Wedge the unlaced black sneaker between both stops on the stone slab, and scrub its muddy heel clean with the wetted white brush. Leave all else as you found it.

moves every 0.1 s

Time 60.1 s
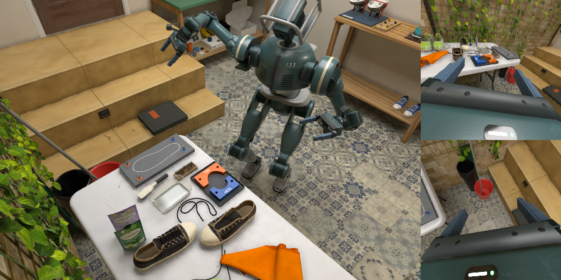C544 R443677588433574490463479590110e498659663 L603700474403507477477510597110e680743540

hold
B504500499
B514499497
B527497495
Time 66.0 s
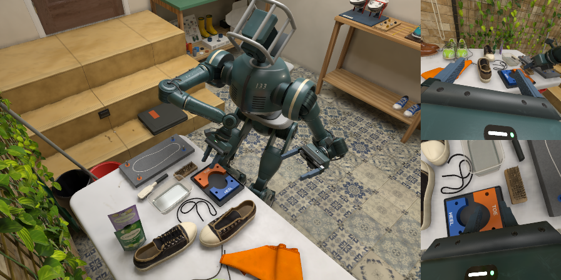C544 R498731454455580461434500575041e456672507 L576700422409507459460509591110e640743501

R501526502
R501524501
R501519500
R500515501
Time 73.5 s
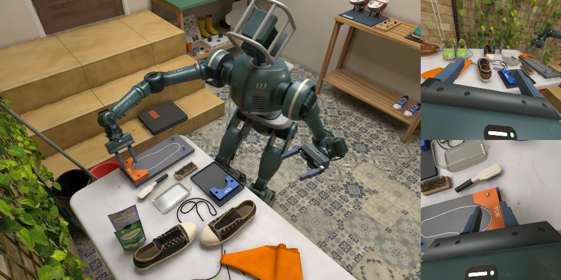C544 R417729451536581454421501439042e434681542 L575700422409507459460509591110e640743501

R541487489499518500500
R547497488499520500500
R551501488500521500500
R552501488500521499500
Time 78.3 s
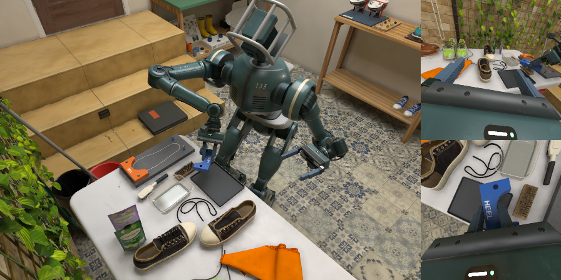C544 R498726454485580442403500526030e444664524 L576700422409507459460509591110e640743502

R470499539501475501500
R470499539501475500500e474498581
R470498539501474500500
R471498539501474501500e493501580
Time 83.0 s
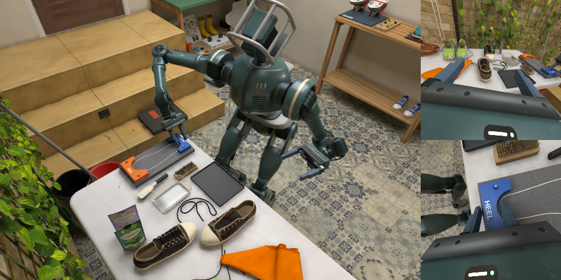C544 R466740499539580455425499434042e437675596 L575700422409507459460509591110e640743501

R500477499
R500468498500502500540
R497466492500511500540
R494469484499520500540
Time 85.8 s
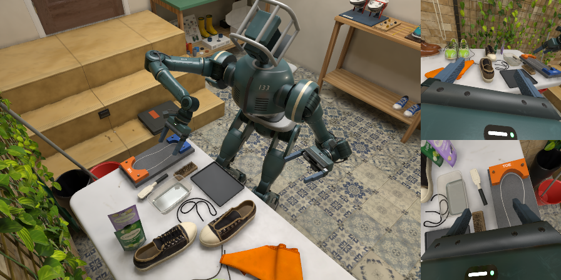C544 R454717465452578459434499575092e438658547 L578700419409507460460509591110e642743498

B503517497
B504520497
B504523497
B505525497
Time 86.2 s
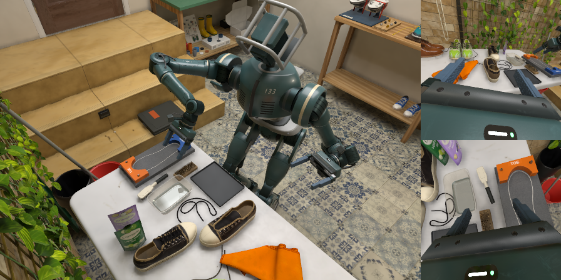C544 R460717458452578460434499575092e443658542 L584700411408507461461509592110e648743491

B505527496
B505529496
B506531496
B506533495
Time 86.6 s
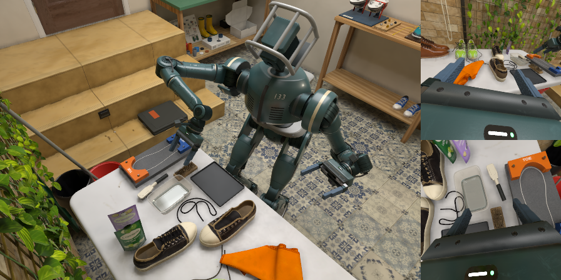C544 R468717449451578460435499576092e452658533 L591700401408507462462509592110e656743480

B507534495
R500500500 B507535495
B507536495
B507537495
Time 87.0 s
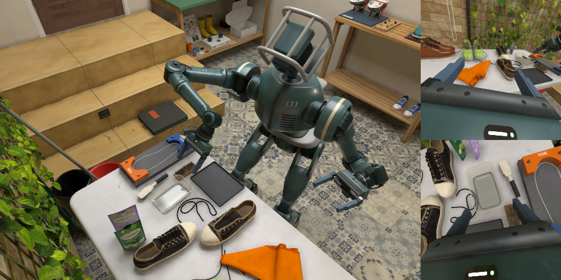C544 R478717439451578461437499577092e463658523 L599700389407507463464509593110e665743467

B507538495
B507539494
B507539494
B508539495
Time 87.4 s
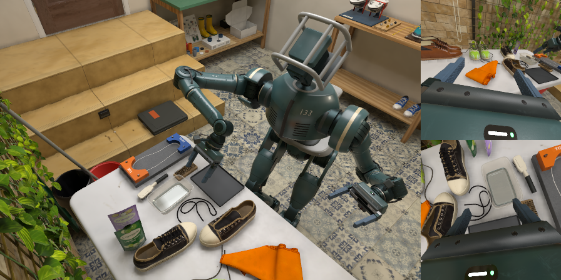C544 R488717427450578462438499578092e474658512 L608700375407507465466509593110e676743452

B508539495
B507538495
B507538495
B507537495
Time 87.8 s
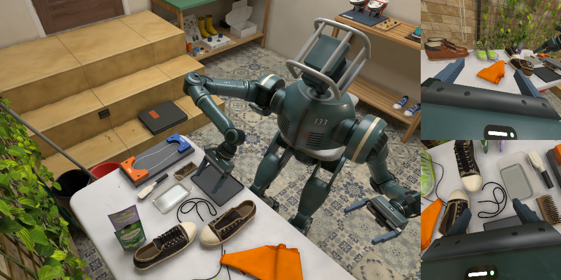C544 R496717417450578462439499579092e485658500 L616700363406507466467510594110e686743437

B507536495
B506534495
B506533495
B506532495
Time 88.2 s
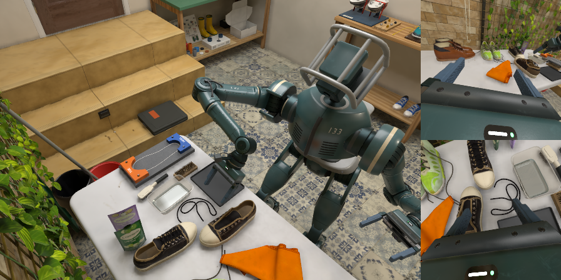C544 R506717405449578463440499580092e495658490 L625700349406507468469509594110e695743423

B506530496
B505527496
B505525497
B505524497
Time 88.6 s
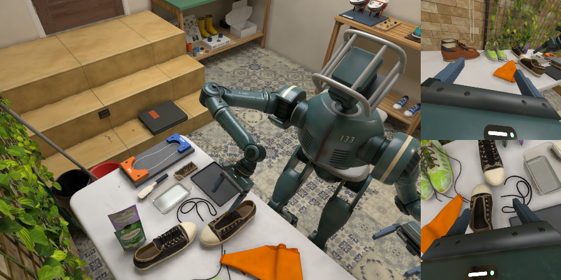C544 R512717396449578464441499581092e503658481 L631700339405507469470509595110e702743412

B504522497
B503519497
B503516498
B503513498
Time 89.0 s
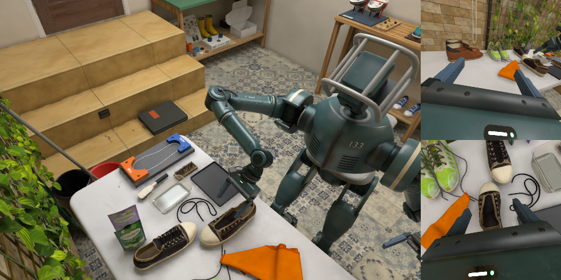C544 R516717391448578464442499581092e508658475 L634700333405507470470509595110e707743404

B502510498
B501508499
B501505500
hold
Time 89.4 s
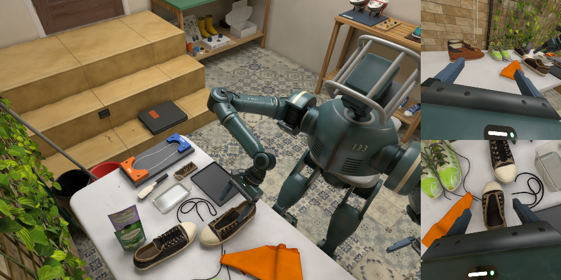C544 R518717388448578465442499582092e510658472 L636700330405507470471509595110e709743401

hold
hold
hold
R500505500
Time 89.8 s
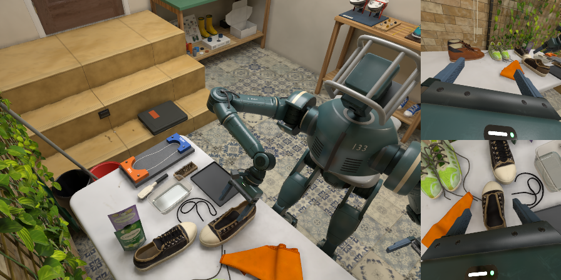C544 R518717388448578464442499582092e510658472 L636700330405507470471509595110e708743401

R500512500
R500520499
R500527499499500500500
R500529500
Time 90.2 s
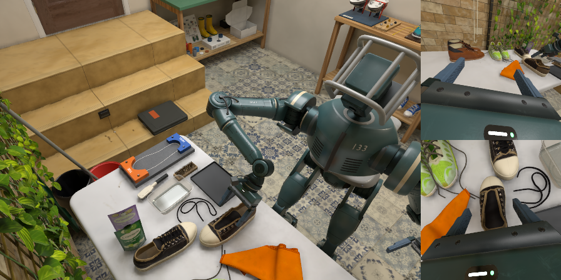C544 R518727388448578464442499582092e509663470 L636700330405507470471509595110e709743401

R500528500499500499500
R500525500e499510496
R500521500
R500516500
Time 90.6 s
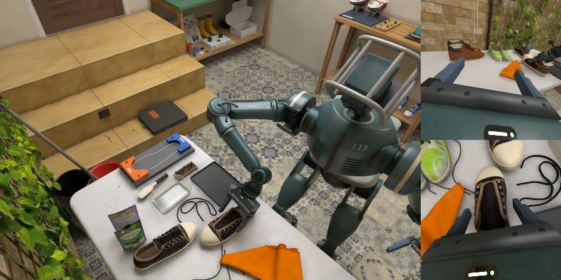C544 R518737388449578463442500582092e509668469 L636700330405507470471509595110e709743401

R500512500
R500507500
hold
hold
